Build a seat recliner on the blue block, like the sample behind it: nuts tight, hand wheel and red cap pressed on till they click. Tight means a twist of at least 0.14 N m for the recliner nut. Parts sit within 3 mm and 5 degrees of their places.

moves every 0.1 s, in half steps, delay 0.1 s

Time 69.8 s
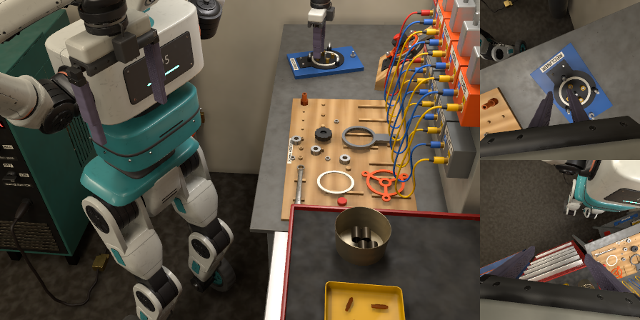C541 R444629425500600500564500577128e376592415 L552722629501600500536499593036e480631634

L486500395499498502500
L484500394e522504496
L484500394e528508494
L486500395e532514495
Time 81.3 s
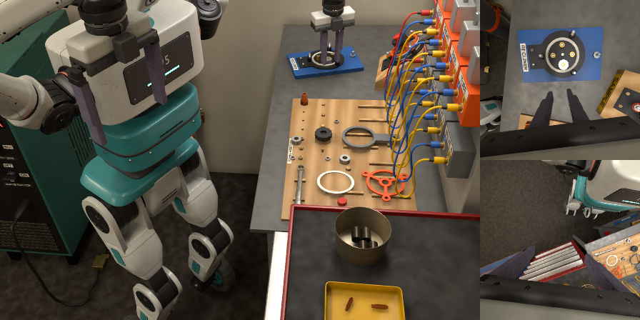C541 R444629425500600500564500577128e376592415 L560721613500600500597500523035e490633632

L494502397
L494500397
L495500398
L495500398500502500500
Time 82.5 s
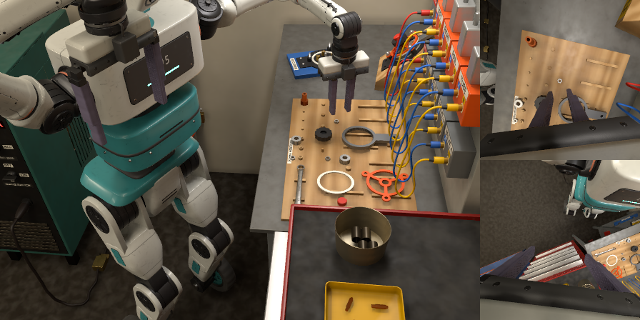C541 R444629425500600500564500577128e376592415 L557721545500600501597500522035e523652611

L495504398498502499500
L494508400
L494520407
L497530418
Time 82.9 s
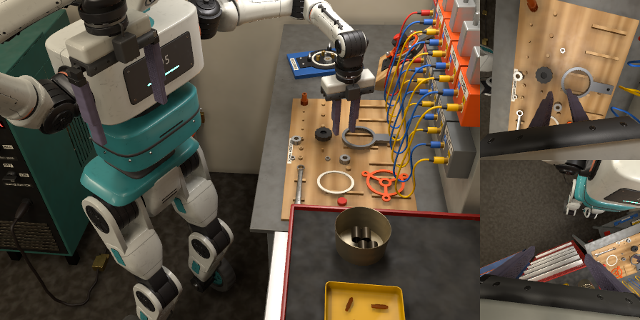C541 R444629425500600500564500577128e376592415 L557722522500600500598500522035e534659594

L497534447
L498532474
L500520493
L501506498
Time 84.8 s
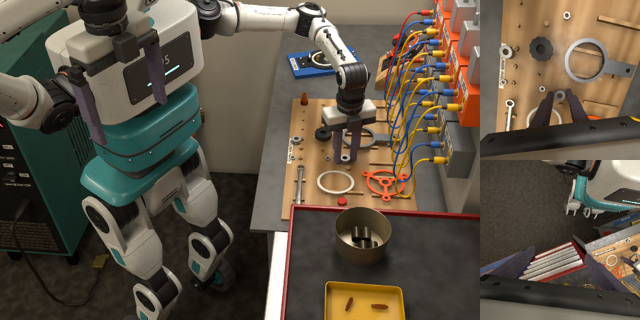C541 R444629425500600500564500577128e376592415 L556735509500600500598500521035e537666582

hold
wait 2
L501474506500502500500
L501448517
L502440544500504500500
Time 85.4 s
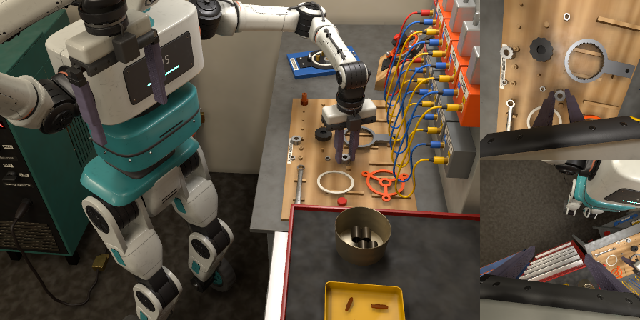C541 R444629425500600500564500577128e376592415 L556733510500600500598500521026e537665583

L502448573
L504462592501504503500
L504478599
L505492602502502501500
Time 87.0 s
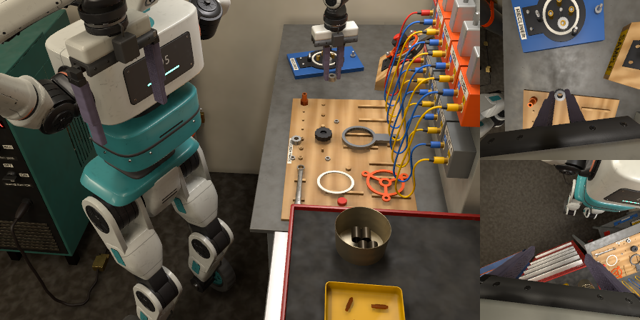C541 R444629425500600500564500577128e376592415 L558720593500600500599500512026e495635631

L503500603
L505498602501502498500
L505500602501502498500
L503502603e484506506
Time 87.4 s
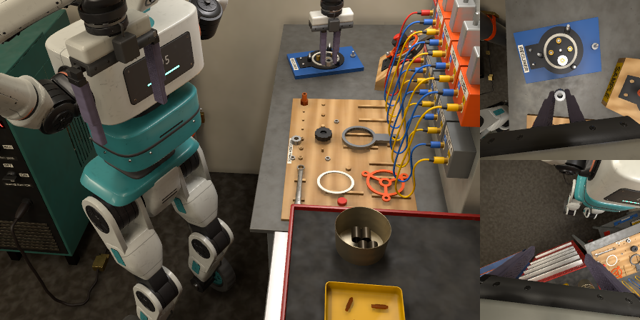C541 R444629425500600500564500577128e376592415 L558720616500600500599500510026e488632633

L505504602500502500500e492512504
L502512598502504501500e499512502
L503522586503504499500
L503528560
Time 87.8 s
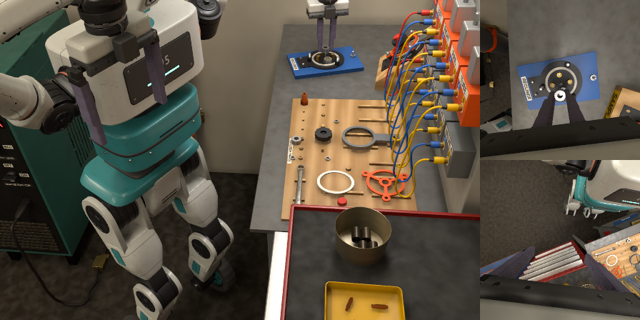C541 R444629425500600500564500577128e376592415 L558722639499600499600501508026e486634633

L502528533503502499500
L501516513
hold
hold
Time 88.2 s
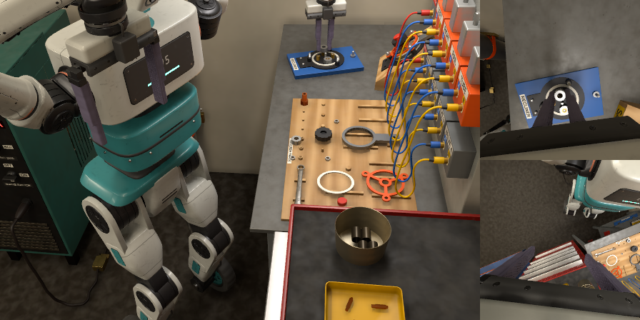C541 R444629425500600500564500577128e376592415 L559727648500600500600500507026e488636633

hold
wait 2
L500500500498500499500
hold
L500500500
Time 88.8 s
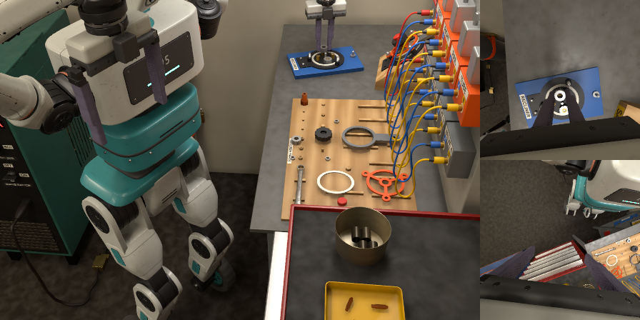C541 R444629425500600500564500577128e376592415 L558727648500600500600500507026e488636633

hold
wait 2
L500502500
L501506498
L501508498
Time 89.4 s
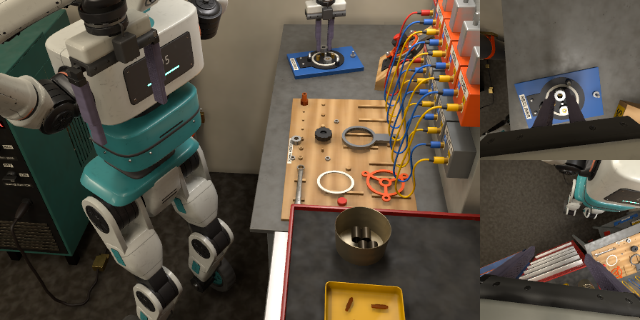C541 R444629425500600500564500577128e376592415 L559728647500600500600500507026e488637633

hold
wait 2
L500502500
L500506500
L500508500
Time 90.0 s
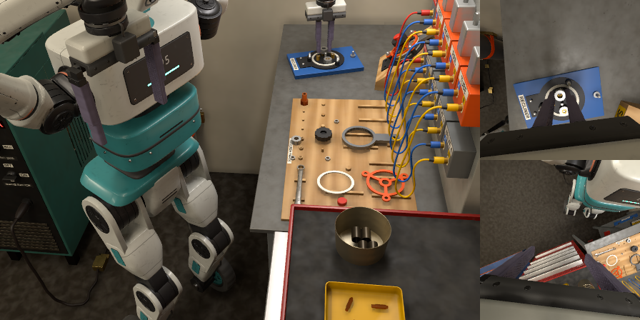C541 R444629425500600500564500577128e376592415 L559728647500600500600500507026e489637633

L500508500
L500508500
L500508500
L500508500
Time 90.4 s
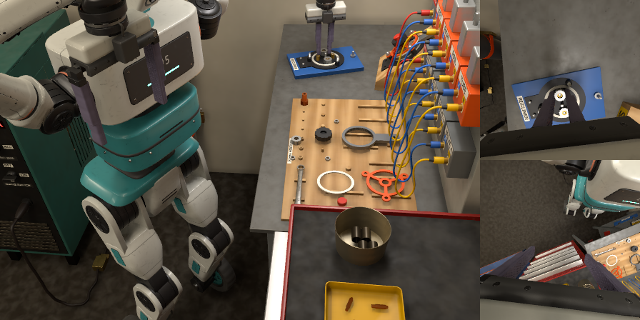C541 R444629425500600500564500577128e376592415 L559730647500600500600500507026e489637633

L500508500
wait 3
L500500500
hold
hold
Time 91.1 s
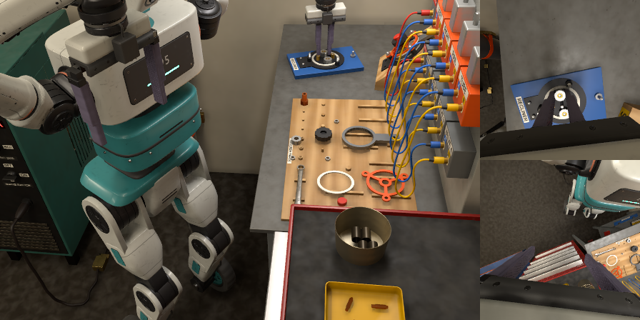C541 R444629425500600500564500577128e376592415 L559731647500600500600500507026e490638633

hold
L500502500500500500510
L500502500500500500509
hold
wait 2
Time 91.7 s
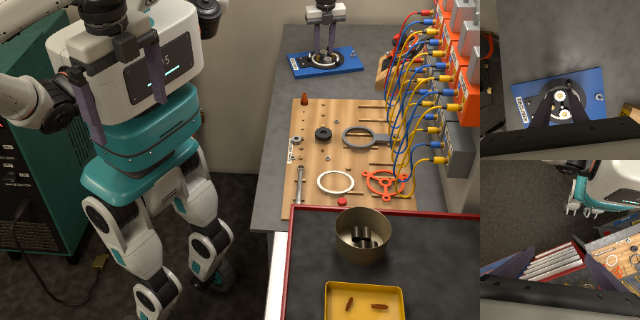C541 R444629425500600500564500577128e376592415 L559732647500600500600500507036e490638633

hold
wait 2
L498476499
L497456493500496500500
L493454467500488500500
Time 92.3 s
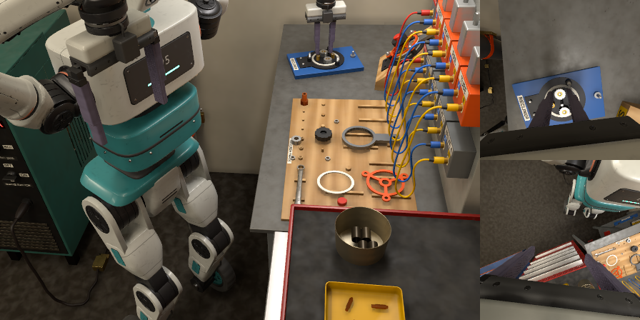C541 R445629425500600500564500577128e376592415 L559728647501600500600499507035e489637633

L491464434499482502500
L489478411499482502500
L487490400500484500500
L486496395500482500500
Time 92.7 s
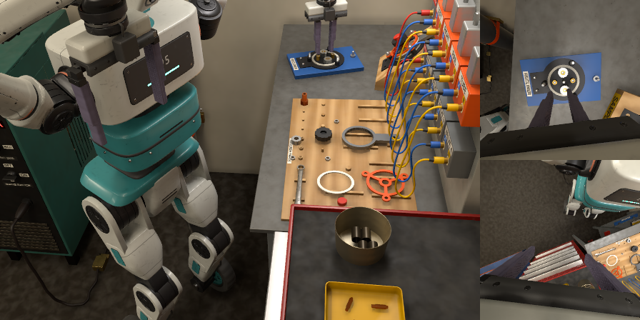C541 R444629425500600500564500577128e376592415 L557721631500600500598500519035e485632633

L486500395499482502500
L486502395499482502500
L484500394497482501500
L484500394497482501500
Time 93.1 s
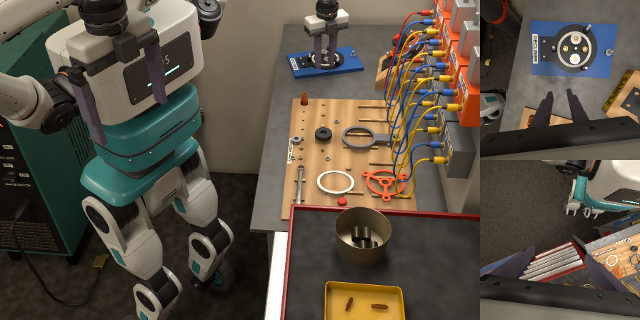C541 R444629425500600500564500577128e376592415 L554721605500600500594499534035e487630632

L486500395499482502500e533518493
L486500395499482502500
L487500393498480499500
L486502395500480500500
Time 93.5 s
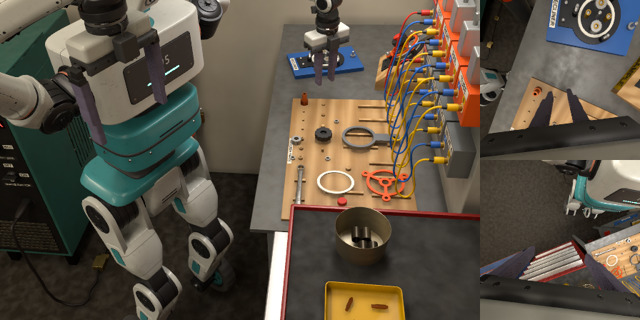C541 R444629425500600500564500577128e376592415 L551721581501600500588499547035e497634630

L486500395499482502500
L486500395497482501500
L486500395497482501500
L486500395500482500500
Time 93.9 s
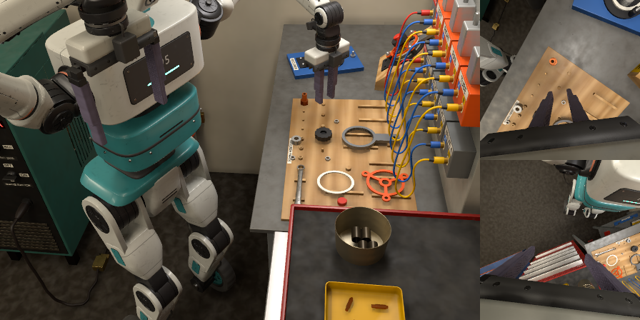C541 R444629425500600500564500577128e376592415 L548721558500600500581500559035e511643622

L486500395500482500500
L486500395500482500500
L486500395500480500500
L486500395497480501500e556546412
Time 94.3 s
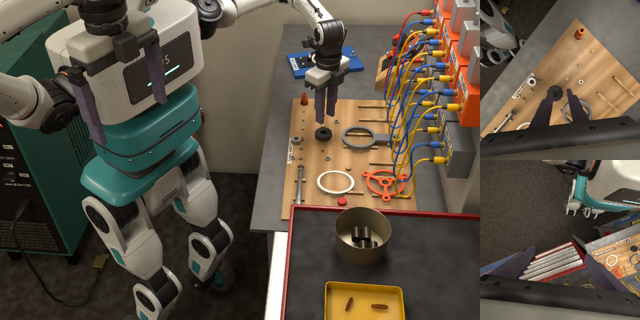C541 R444629425500600500564500577128e376592415 L546721537500600501573499569035e523652611

L484502394497482501500e549536408
L486500395500482500500
L486500395500482500500
L486500395498482499500
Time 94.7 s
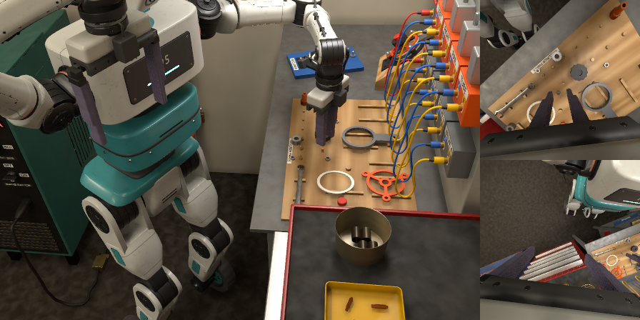C541 R444629425500600500564500577128e376591415 L542721510500600501560500580035e537663584

L486500395498482499500
L486500395498482499500
L486500395498484499500
L484502394498486499500e498500398
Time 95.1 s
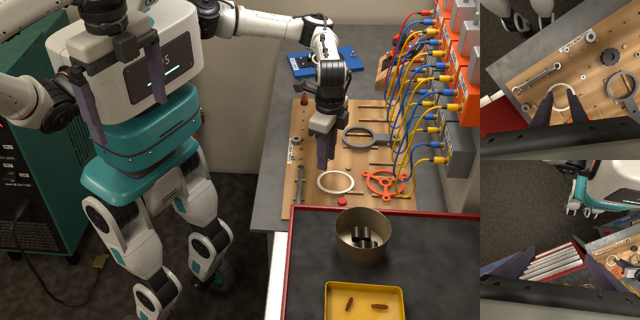C541 R444629425500600500564500577128e376591415 L540721489500600500550500587035e540667566

L485506396498486499500
L487514400498482499500
L489524408498480499500
L493532438498482499500
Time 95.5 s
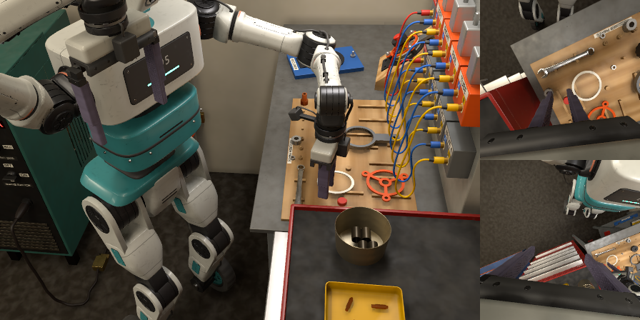C541 R444629425500600500564500577128e376592415 L537724464500600501537499593035e537668538

L497532469498486499500
L499520490497492501500
hold
hold
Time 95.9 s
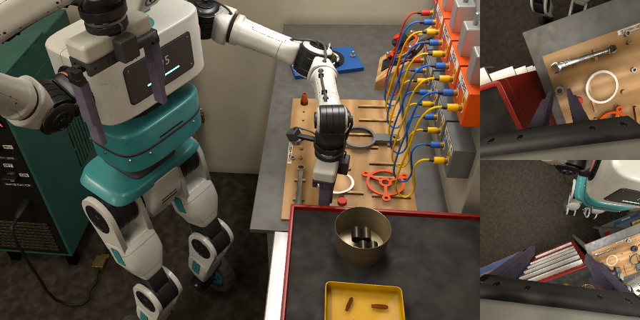C541 R444629425500600500564500577128e376592415 L536729460500600500530500595035e535670534

L500500500
hold
hold
L500512500
L500522500
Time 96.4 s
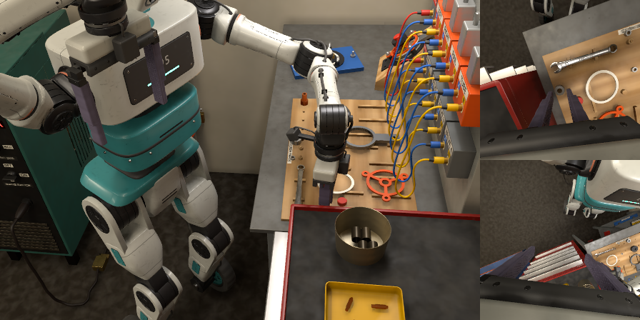C541 R444629425500600500564500577128e376592415 L536729460500600500530500595035e535670535

L498522499
L498518499
L500512500
hold
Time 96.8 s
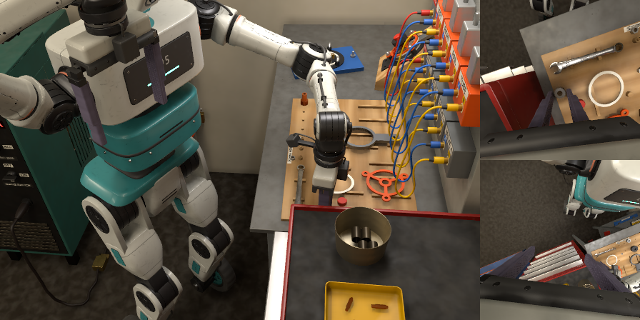C541 R444629425500600500564500577128e376592415 L536733460500600500530500595035e535672535

hold
L500500500500500500480
hold
hold
hold
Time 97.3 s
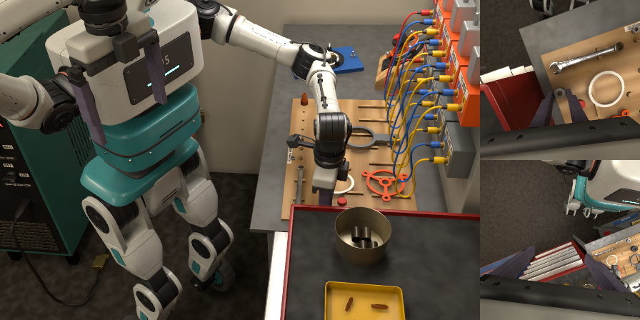C541 R444629425500600500564500577128e376592415 L536734460500600500530500595027e535672535

hold
hold
L502472508500498500500
L506444521500494500500
L510438550500492500500
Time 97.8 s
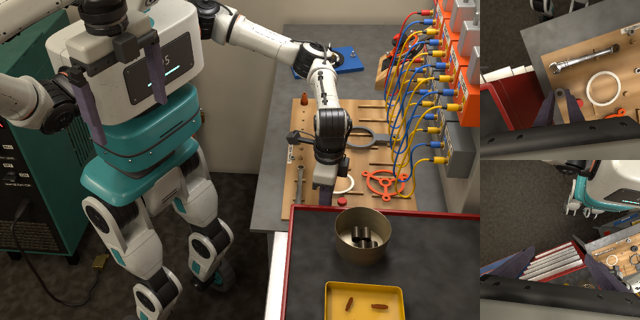C541 R444629424500600500564500577128e376592415 L537729461500600500529500596026e535671536

L513448581500492500500
L518464599502492501500e524482590
L518482606502492501500
L518494606502492501500
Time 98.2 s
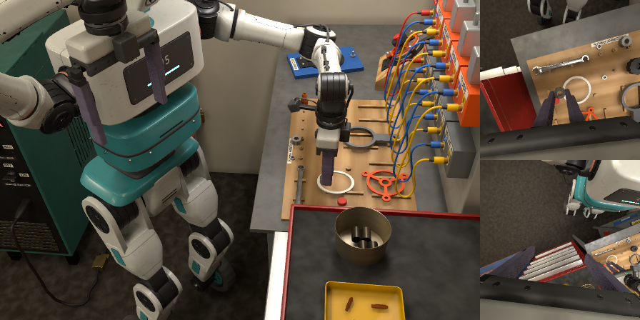C541 R444629425500600500564500577128e376592415 L540719479501600499523501597026e540667551

L519500609503494502500
L521500610502494501500
L519502609502492501500
L519500609502492501500
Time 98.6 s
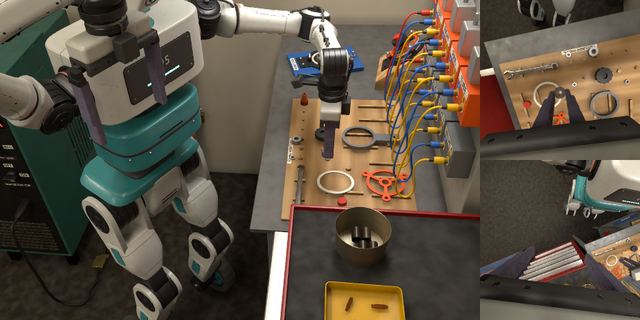C541 R444629425500600500564500577128e376592415 L544719503501600499518501598026e539666575

L520500607502494501500
L520500607502494501500
L518500606502492501500
L518500606502492501500
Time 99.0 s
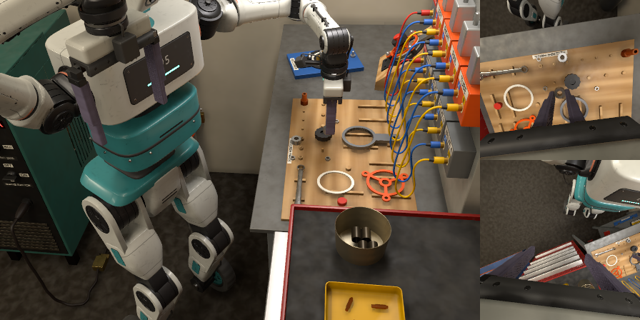C541 R444629425500600500564500577128e376592415 L548719530500600500512500599026e529658603

L520500607500494500500
L520500607500494500500
L519500609500492500500
L519500609502492501500
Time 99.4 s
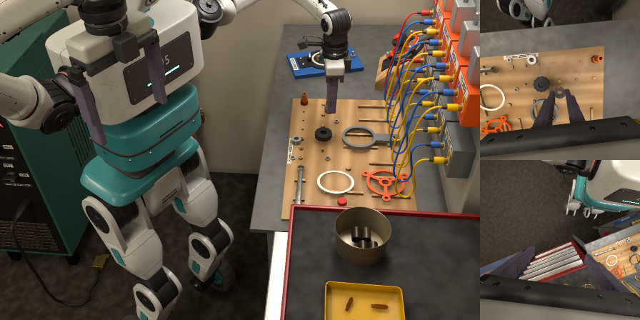C541 R444629425500600500564500577128e376592415 L552719555500600499506501600026e515645620

L520500607502494501500e442456541
L520500607500494500500
L520498607501492498500
L520500607503492499500
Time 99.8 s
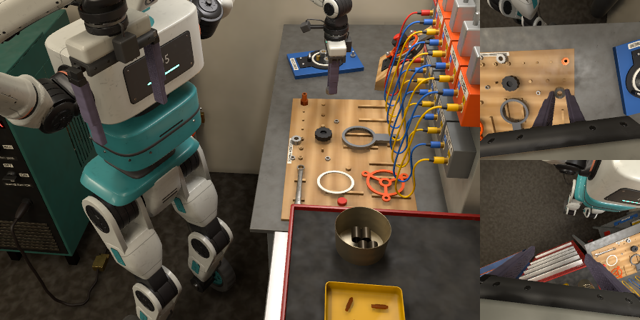C541 R444629425500600500564500577128e376591414 L556719576500600499502501600026e504637626

L520500607502492501500
L520500607500494500500
L520500607501494498500
L520500607501492498500
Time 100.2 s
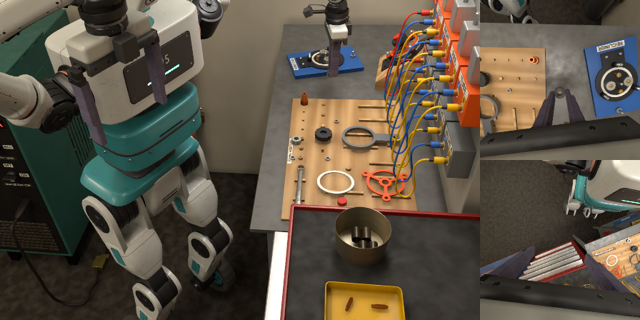C541 R444629425500600500564500577128e376591414 L560719603500600499496501600026e494630630

L520500607503492499500e487504506
L520500607503494499500
L520504607501494498500
L518512603500494500500
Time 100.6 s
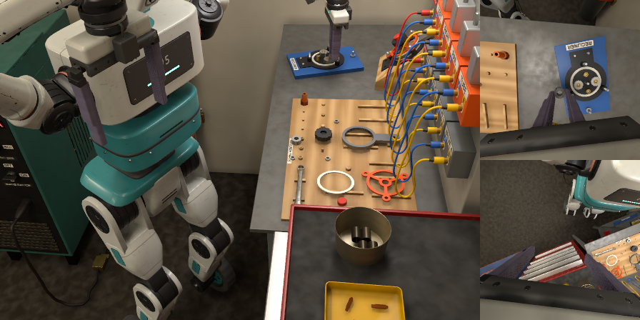C541 R444629425500600500564500577128e376592415 L564719624500600499491501600026e492631631

L517520593502494501500
L513526564503494499500
L508530534503494499500
L503518514503496499500
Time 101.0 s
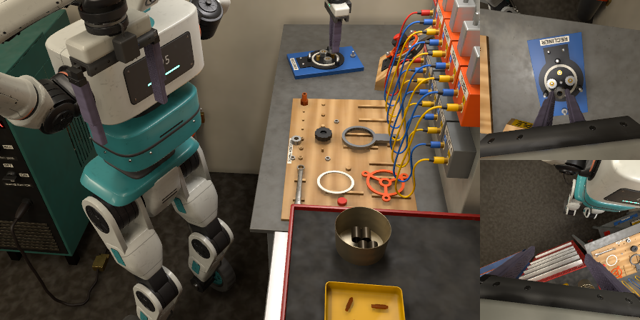C541 R445629425500600500564500577128e376592415 L566724641500600499486501599026e495634630

hold
hold
L500500500
hold
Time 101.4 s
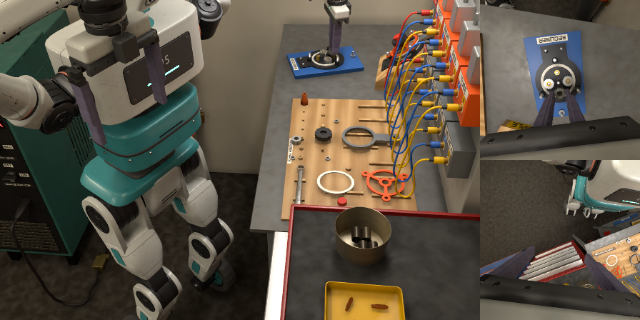C541 R444629425500600500564500577128e376592415 L567726642500600500485500599026e496635630

hold
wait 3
L501502498
L501504498
L501506498
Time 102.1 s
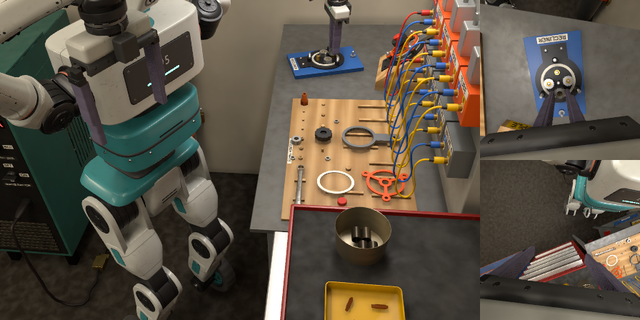C541 R444629425500600500564500577128e376592415 L567726642500600500485500599026e496635630

L500506500
hold
hold
L502502501
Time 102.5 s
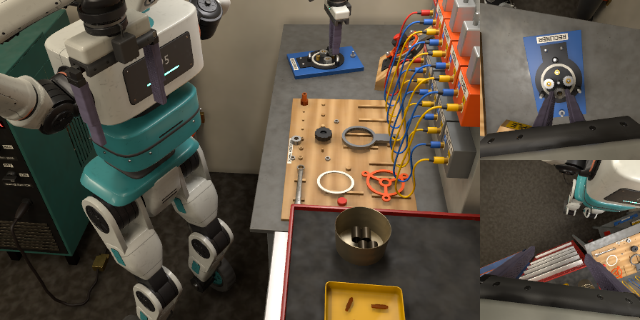C541 R444629424500600500564500577128e376592415 L567726642500600500485500599026e497635630

L502500501
hold
hold
L500502500
L500504500
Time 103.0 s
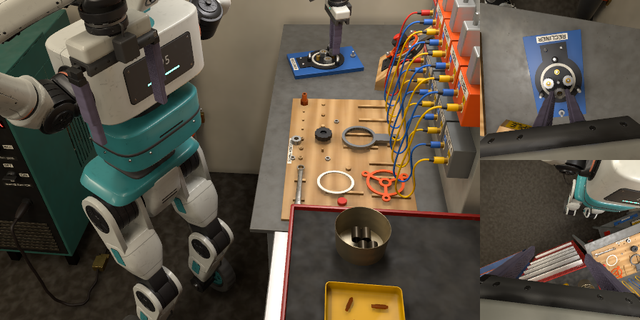C541 R444629425500600500564500577128e376592415 L567727642500600500485500599026e497636630

hold
hold
hold
L500502500
L500506500
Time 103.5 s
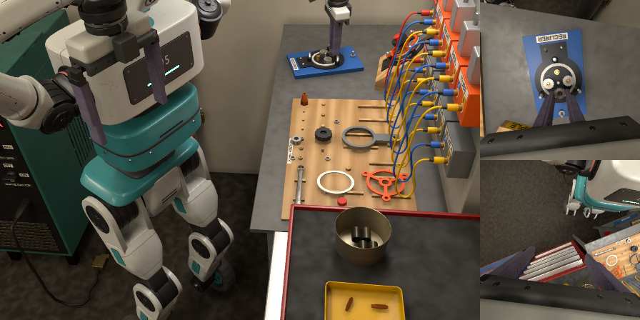C541 R444629425500600500564500577128e376592415 L567727642500600500485500599026e497636630

L500508500
L500508500
L500508500
L500508500
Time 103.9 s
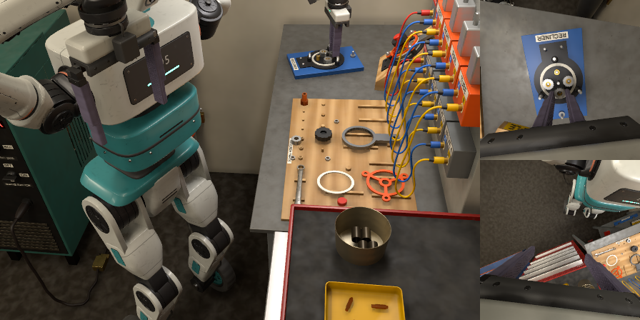C541 R444629425500600500564500577128e376592415 L567729642500600500485500599026e497636630

L500508500
L500508500
L500506500
L500506500
hold
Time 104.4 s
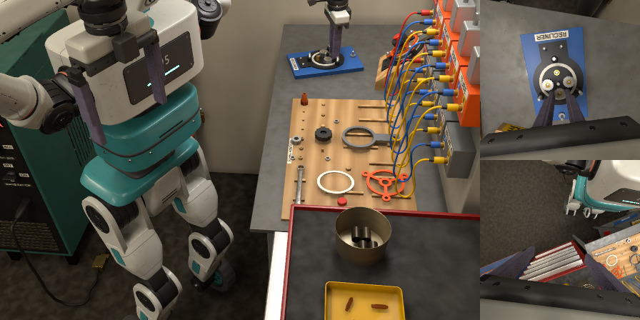C541 R444629424500600500564500577128e376592415 L567730642500600500485500599026e498637630

hold
L502502501
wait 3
L500500500
hold
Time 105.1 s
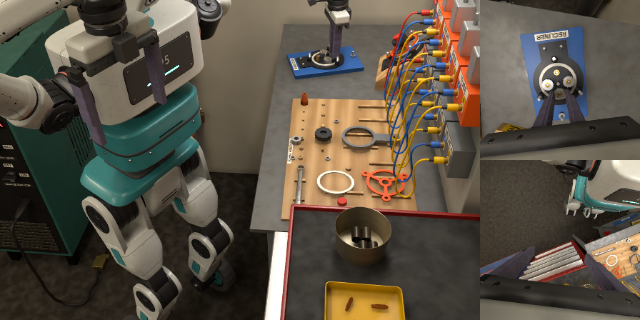C541 R444629425500600500564500577128e376592415 L567730642500600500485500599026e498637629

hold
hold
L500500500500500500510
L500500500500500500509
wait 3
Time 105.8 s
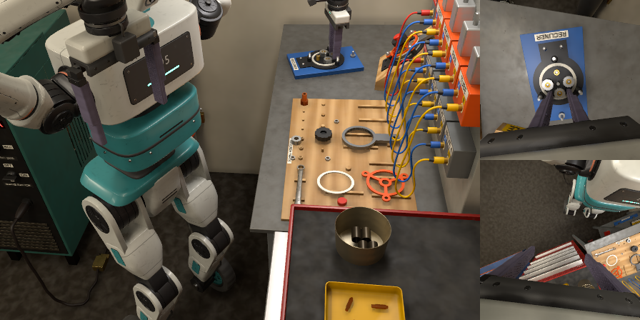C541 R444629425500600500564500577128e376592415 L567730642500600500485500599035e498637630

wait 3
L500480500
L498460496
L487458472500504500500
L478468447500506500500
